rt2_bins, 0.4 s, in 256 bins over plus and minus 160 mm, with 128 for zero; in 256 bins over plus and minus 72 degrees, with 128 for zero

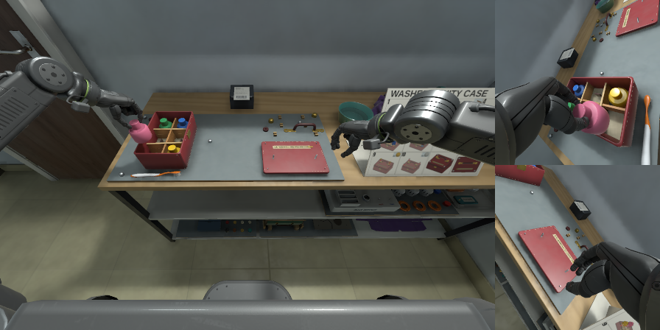R 468 -260 944, 0 0 -100, 94 34 0, 19, tips 12 24 105, 20 55 106, 6 55 106, -9 34 55, -18 33 50. L 573 354 955, 0 0 -100, -78 63 0, 12, tips 13 -23 104, 13 -57 105, 6 -38 52, -9 -35 47, -18 -35 43. Base. Head 0 52. Camera 128 0 1312, 61 0 -79, 0 -100 0

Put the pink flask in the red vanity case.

0 128 128 128 128 128 128 194 128 128 128 128 128 128 128 128 128 128 128 128 128 128 128 126 124 117 128 129 123 255 128 128 128 128 128 128 128 128 128 128 128 128 128 128 128 128 128 128 128 128
